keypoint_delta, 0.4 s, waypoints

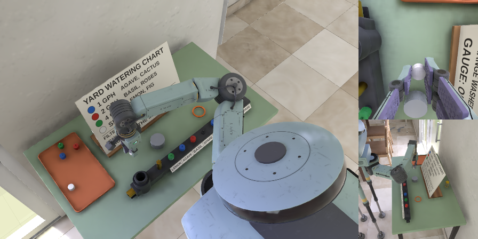R -175 1077 540, -1 100 0, -66 -1 75, 20. Base. Camera 1160, 0 85 53, 100 0 0

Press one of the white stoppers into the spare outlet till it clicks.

R635480549488499515514500485 B500500500
